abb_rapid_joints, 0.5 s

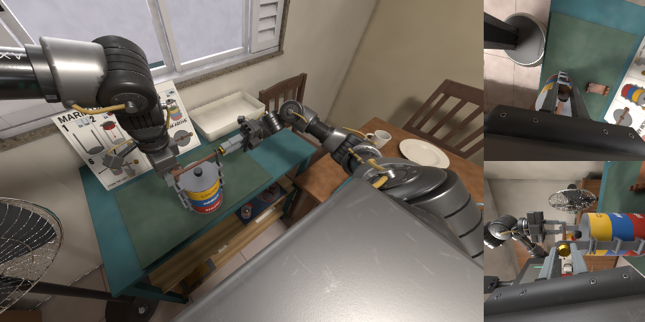R joints 32 50 -24 96 -64 49 -67, 469 -222 214, -7 100 0, 24 2 -97, 24. L joints 117 -9 -109 93 -69 27 105, 457 -37 221, -1 7 -100, 100 7 -1, 24. Torso joints 769. Base. Camera 114 -44 620, 53 -37 -76, -57 -82 0
T_ROB_R: MoveAbsJ [32.0,49.6,-24.0,96.3,-64.1,49.2,-67.0], vmax, fine, tool0;
T_ROB_R: g_MoveTo 23.7;
T_ROB_L: MoveAbsJ [117.4,-9.3,-109.5,92.5,-69.1,27.4,104.9], vmax, fine, tool0;
T_ROB_L: g_MoveTo 23.5;
Set_torso [768.6];
Set_base [0.0,0.0,0.0];

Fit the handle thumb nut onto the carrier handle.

T_ROB_R: MoveAbsJ [31.8,48.9,-23.9,96.9,-63.7,48.3,-66.4], vmax, fine, tool0;
T_ROB_R: g_MoveTo 0.0;
T_ROB_L: MoveAbsJ [117.5,-9.3,-109.4,92.6,-69.0,27.4,104.9], vmax, fine, tool0;
T_ROB_L: g_MoveTo 0.0;
